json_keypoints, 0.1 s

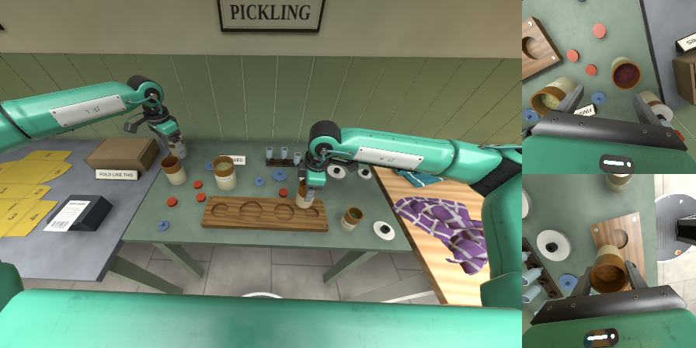R 487 -140 123, 1 -1 -100, -100 8 -1, 59. L 619 341 175, 0 0 -100, 57 82 -1, 92. Base. Camera 135 3 591, 67 2 -75, 3 -100 0
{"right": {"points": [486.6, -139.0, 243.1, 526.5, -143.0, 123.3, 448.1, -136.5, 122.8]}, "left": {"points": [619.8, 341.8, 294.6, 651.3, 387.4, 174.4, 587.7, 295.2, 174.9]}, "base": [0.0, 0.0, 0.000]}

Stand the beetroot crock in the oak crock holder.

{"right": {"points": [482.2, -95.8, 245.6, 515.9, -86.2, 125.8, 450.1, -106.3, 125.4]}, "left": {"points": [620.3, 358.9, 278.3, 631.3, 413.2, 158.1, 608.6, 303.5, 158.6]}, "base": [-0.1, 0.2, 0.000]}
